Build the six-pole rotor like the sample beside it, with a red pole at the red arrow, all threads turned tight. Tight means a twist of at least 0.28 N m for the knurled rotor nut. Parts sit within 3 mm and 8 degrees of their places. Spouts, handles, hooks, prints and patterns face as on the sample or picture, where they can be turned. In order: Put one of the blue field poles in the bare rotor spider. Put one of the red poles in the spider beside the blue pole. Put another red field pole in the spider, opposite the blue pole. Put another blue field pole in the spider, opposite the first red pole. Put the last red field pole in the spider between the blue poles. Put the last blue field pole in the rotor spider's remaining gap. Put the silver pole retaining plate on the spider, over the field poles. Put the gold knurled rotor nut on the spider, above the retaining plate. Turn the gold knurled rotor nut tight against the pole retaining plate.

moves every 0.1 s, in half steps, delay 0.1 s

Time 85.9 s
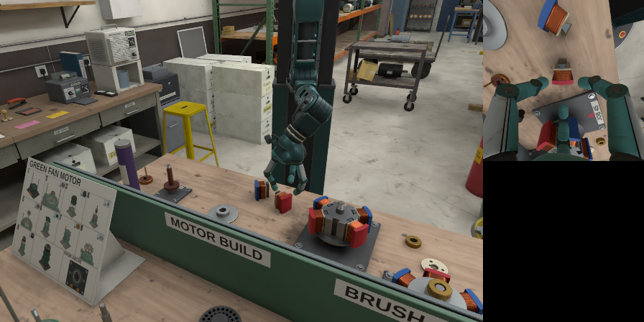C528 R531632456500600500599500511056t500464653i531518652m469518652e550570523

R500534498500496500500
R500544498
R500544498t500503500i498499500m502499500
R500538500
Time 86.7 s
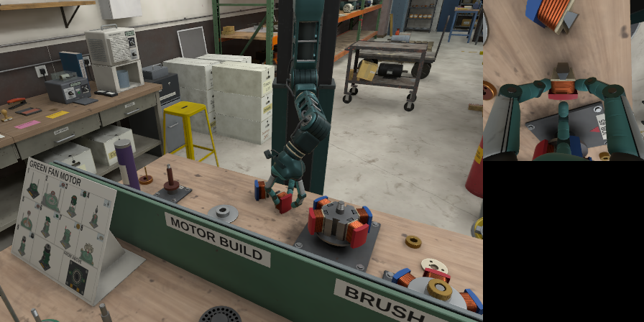C528 R531644455500600500599500513042t500470652i525514651m475514651e550570521

Rm499500501
Rt500498501i503502501m502499502
hold
Rm504498500
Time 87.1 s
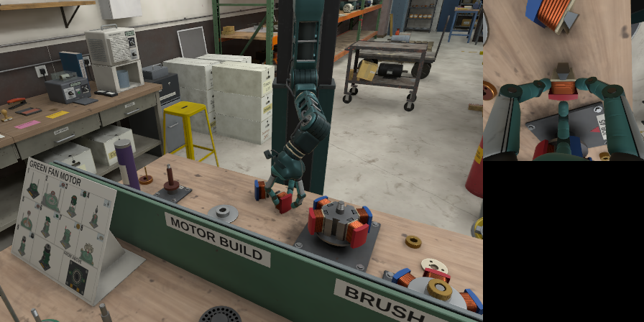C528 R531644455500600500599500513045t500468653i527516653m475514652e550570521

Rm505497500
Rm505497500
Rm505497500
Rm505497500
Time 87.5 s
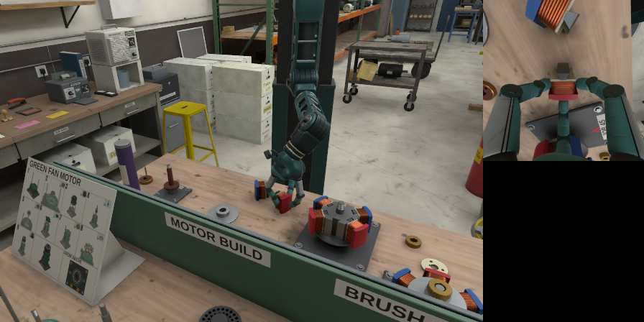C528 R531644455500600500599500513040t500469653i528516653m481511653e550570521

Rm505497500
Rm505497500
Rm505497500
Rm506497500
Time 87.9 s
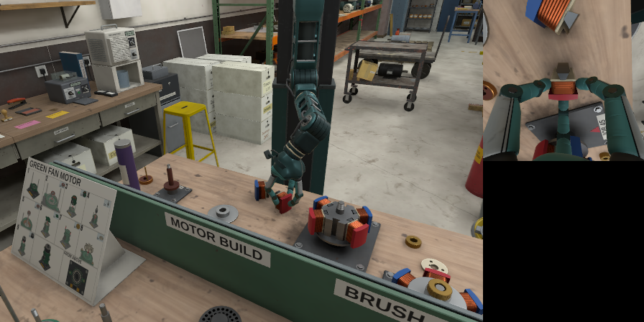C528 R531644455500600500599500513036t500469653i528516653m487508653e550570521

Rm506497499
Rt500501500i499500500m502499499
Rt500509497i489494496m511494493
Rt500517494i479488491m520489486
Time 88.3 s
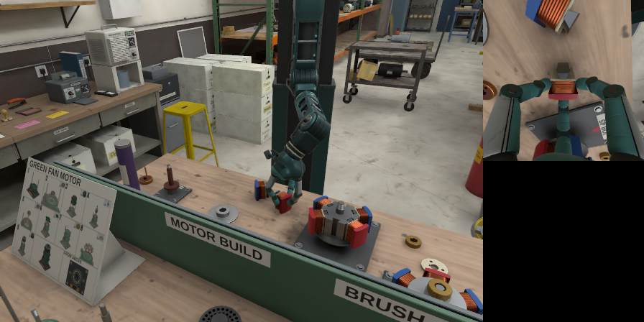C528 R531644455500600500599500513033t500469653i528516653m491505653e550570521

Rt500519492i478487489m522487483
Rt500514495i484491493m518489487
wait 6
R500478500t500520491i476487487m525485480
R500458500498504500500t500522490i474486485m527484478
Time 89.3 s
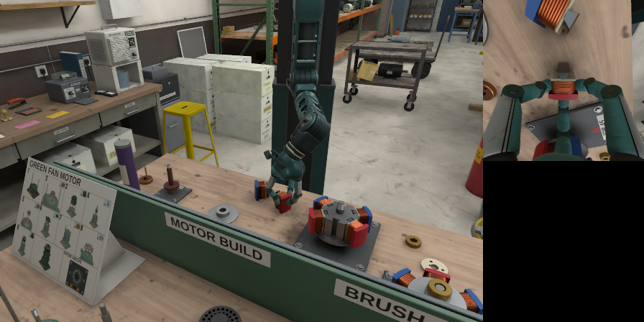C528 R531644455500600500599500513026t500472652i524514651m492505652e550570521

R504444499494526499500t500525488i470483482m530482474
R510436499490552499500t500528485i467481478m533481469
R515438496482568495500t500531483i464480474m535479465
R515446494477576493500
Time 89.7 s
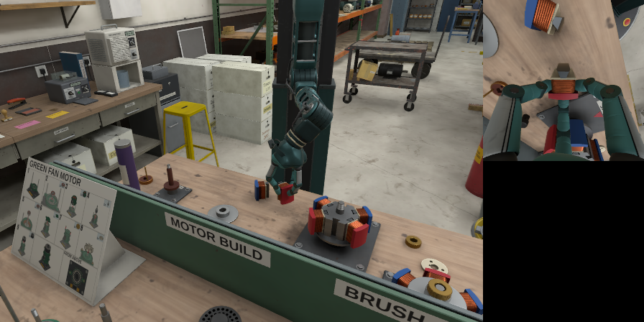C528 R532634455500600496600500493025t500473652i523513651m493504651e550570522

R514450490469578488500
R514452488464578485500
R514454486461578478500
R514456484457578474500
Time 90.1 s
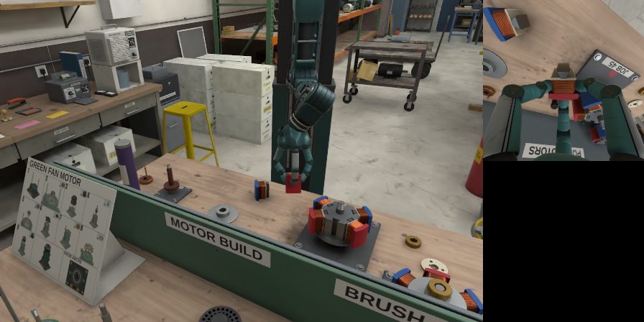C528 R535623452500596472579483441025t500473651i523513651m493504651e550570524

R517456480458578468500
R520458477461578462500
R524458473467580459500
R530462476476580454500
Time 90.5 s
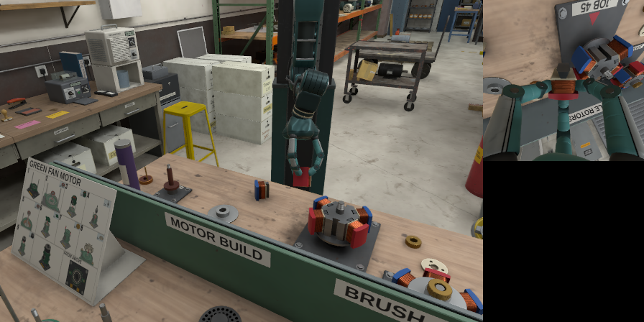C528 R539614447496583445527448419025t500473651i523513651m493504651e551569529

R535462485483580451500
R537464493491578450500
R540466500499574449500
R540470502507572451500i464481474
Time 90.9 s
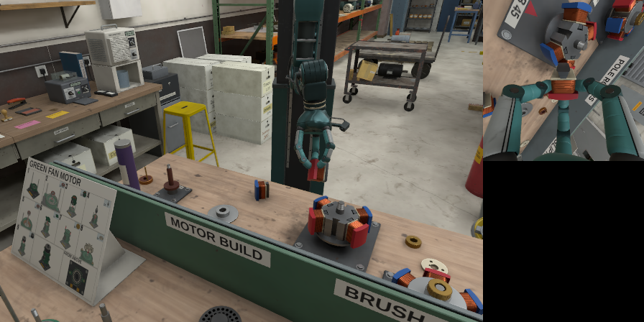C528 R546606443487578439459440431025t500473651i523513651m493504651e551569529

R540474500515568452500i464481474
R539478495523566453500i464481474
R536484491526564457500i464481475m535479466
R532492490527564464500i464481475m535479466
